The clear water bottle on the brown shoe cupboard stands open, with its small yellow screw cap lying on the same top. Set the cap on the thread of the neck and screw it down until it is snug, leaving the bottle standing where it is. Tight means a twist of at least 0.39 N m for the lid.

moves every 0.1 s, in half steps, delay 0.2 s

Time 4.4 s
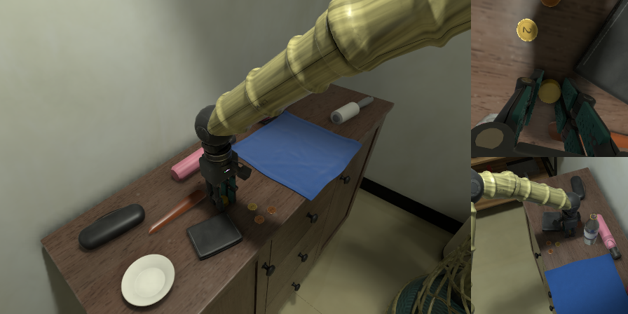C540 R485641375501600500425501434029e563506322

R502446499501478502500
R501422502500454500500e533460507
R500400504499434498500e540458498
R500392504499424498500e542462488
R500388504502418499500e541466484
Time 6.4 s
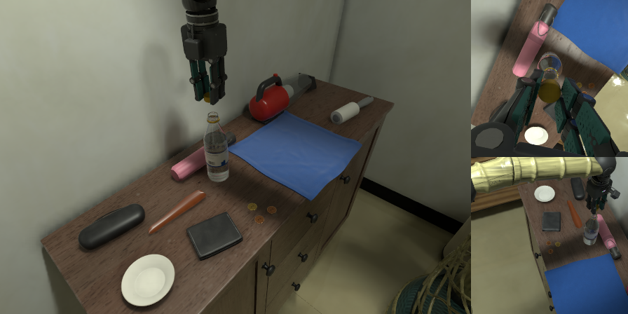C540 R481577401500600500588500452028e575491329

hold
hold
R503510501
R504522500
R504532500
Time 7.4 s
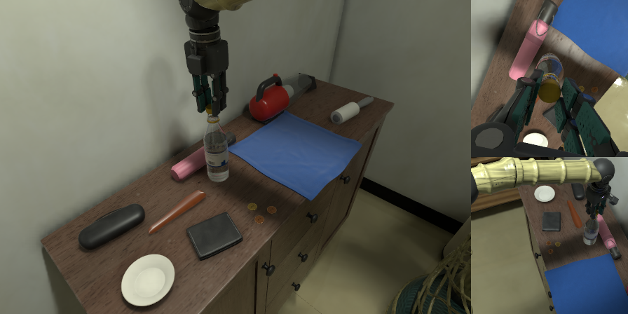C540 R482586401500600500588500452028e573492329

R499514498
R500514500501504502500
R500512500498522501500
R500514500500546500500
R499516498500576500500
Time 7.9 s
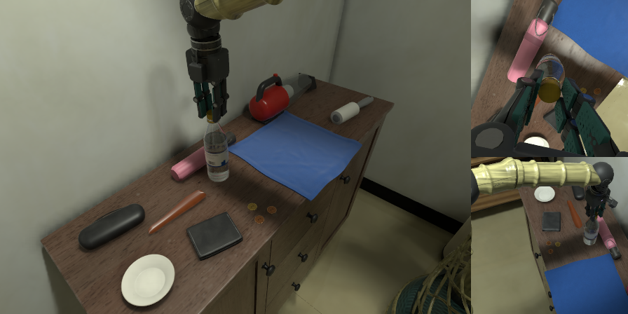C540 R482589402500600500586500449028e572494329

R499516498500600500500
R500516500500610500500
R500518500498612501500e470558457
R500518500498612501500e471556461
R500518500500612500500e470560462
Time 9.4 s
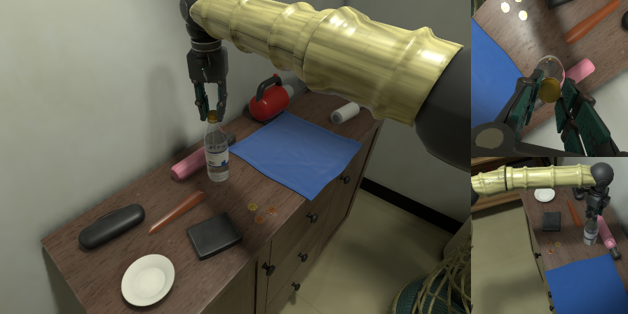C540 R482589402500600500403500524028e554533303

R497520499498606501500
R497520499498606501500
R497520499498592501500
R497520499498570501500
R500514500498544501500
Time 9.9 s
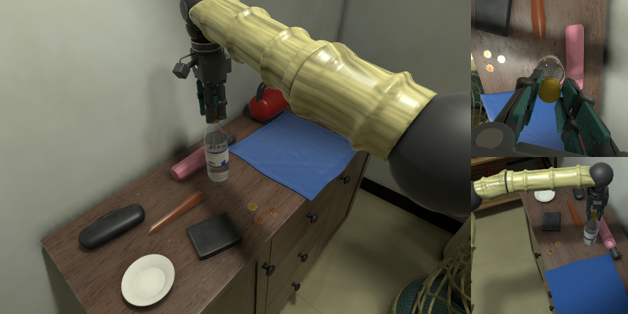C540 R482589401500600500465500594028e550544301

R500506500498518501515
R499504498
R501502497
hold
hold
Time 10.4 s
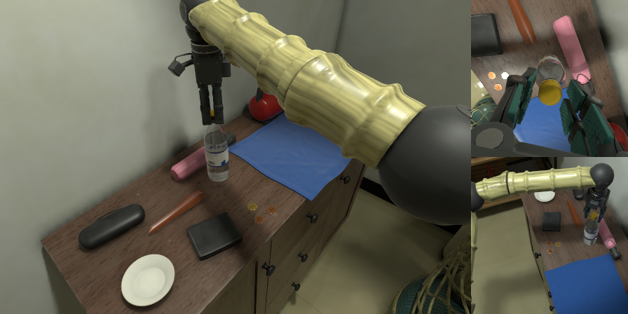C540 R482590401500600500491500600044e549547301

R501486502
R500472500
R502472499
hold
hold
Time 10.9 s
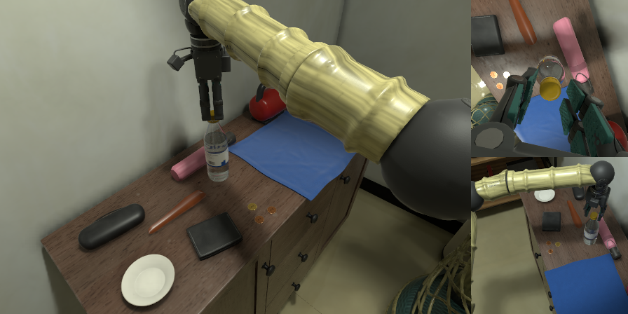C540 R482586401500600500491500600044e549545301

hold
R501500502500500500473
R499500503
R499504503
R500508500
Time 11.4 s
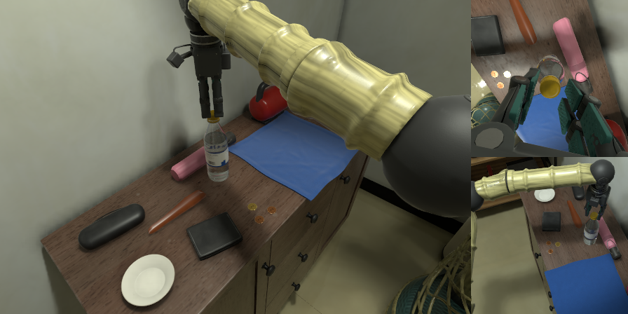C540 R482586402500600500491500600029e549545302

R502512499
R502516499
R500526500
R497534502
R497542502
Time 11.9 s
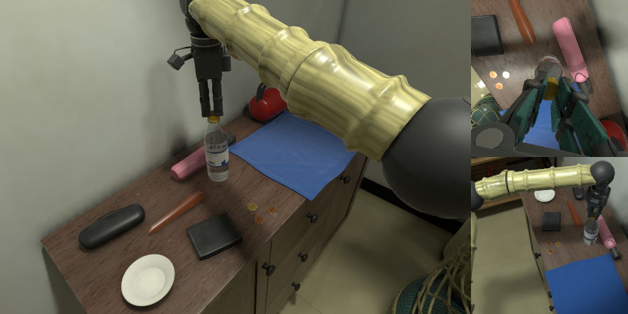C540 R482587402499600500491500600017e549545302

R497546502
hold
hold
R495548503499506498500
R492548502499516498500
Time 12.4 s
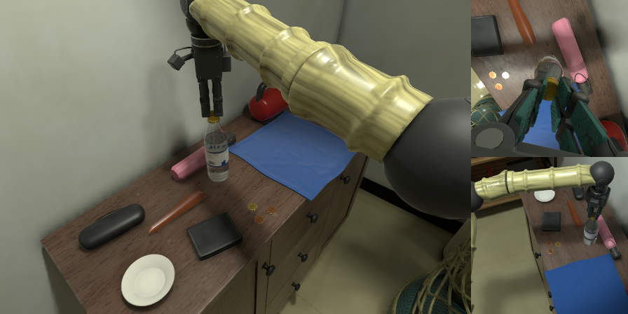C540 R482587402499600500490500600017e549546302

R492550502499532498500
R494550501499546498500
R494550501499554498500
R494550501499554498500
R494550501497548499500
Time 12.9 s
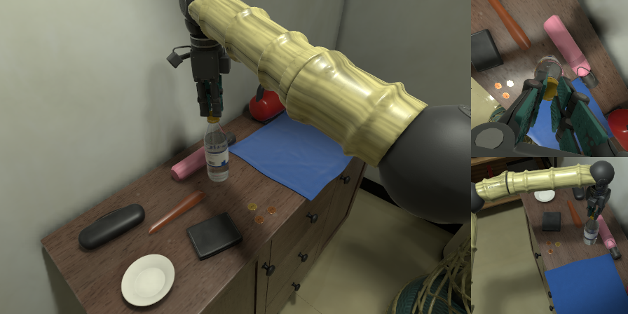C540 R481587402499600501517500599017e548548302

R494550501497542499500
R493550504499534498500
R493550504500530500500
R493550504500524500500
R493550504499518498500
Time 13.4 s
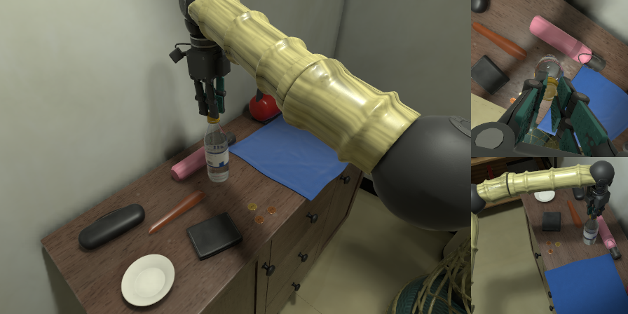C540 R482587402500600500551500586017e547551302

R493550504499512498500
hold
hold
R495536503
R498522501
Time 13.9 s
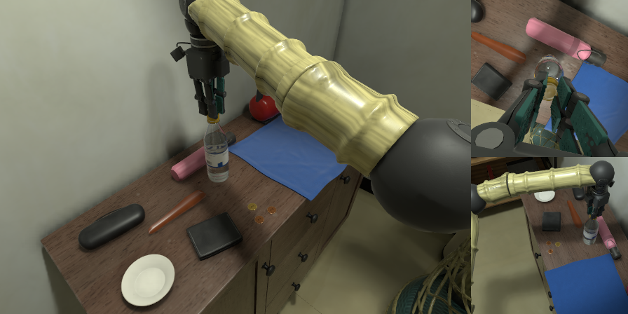C540 R482587402499600500558500581017e547552302

R500508500
R502492499500504500514
R503474498
R508454498501502502538
R516434496
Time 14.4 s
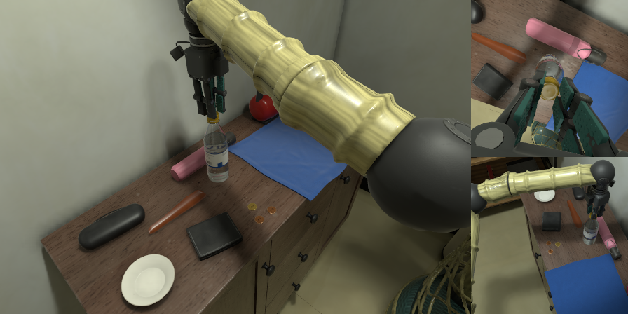C540 R481586402500600500559500580031e547551302

R526422493500500500537
R539424488e534428488
R551430485e542424481
R558440484
R552456483
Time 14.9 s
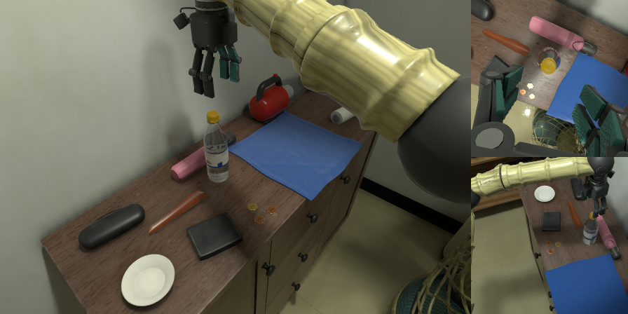C540 R488568400500600500560501580080e552539301

R537476489
R524488494
R514494497
hold
hold
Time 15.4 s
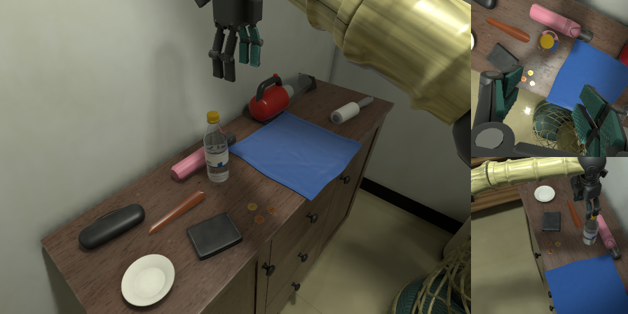C540 R498560397499600500560501580080e559532295

hold
hold
hold
hold
hold
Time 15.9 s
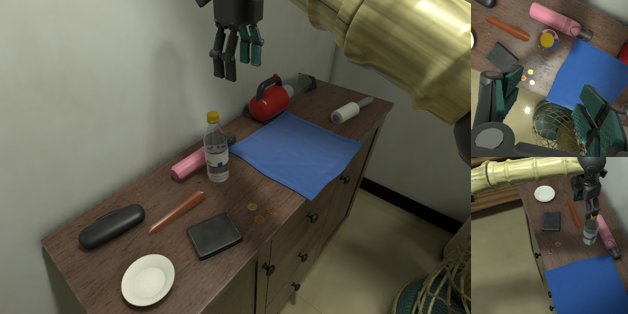C540 R498559397500600500560500580080e559532295

hold
hold
hold
hold
hold
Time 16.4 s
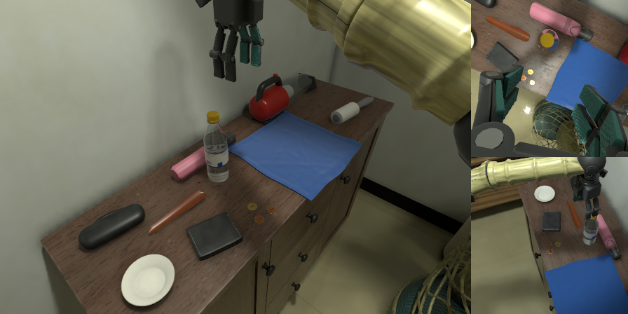C540 R498560397500600500560500580080e559532295

done
